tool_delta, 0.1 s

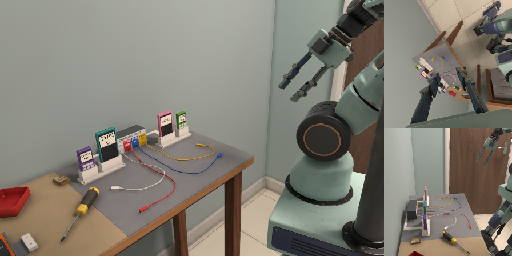R 292 295 916, -58 80 15, 39 43 -81, 50. Camera 574, -2 41 91, 100 4 0

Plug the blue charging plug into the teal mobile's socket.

R490487528482516467500
